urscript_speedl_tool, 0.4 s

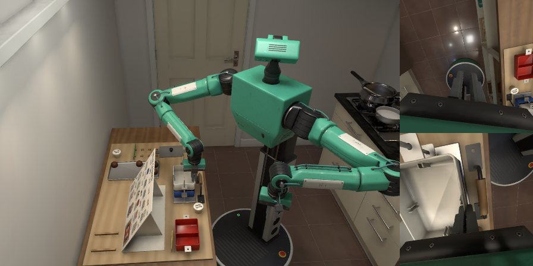R -6 1202 1290, 0 100 0, 100 0 8, 3. L 291 966 837, 0 100 1, -95 0 31, 14. Base. Camera 1308, 1 57 82, 100 -2 0

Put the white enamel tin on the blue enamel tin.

speedl(in_tool([-0.001, 0.000, 0.018, 0.00, 0.00, 0.00]), a=5) # right
rq_move(255) # right
speedl(in_tool([0.000, 0.000, 0.000, 0.00, 0.00, 0.00]), a=5) # left
rq_move(222) # left
set_base([0.000, 0.000, 0.000])
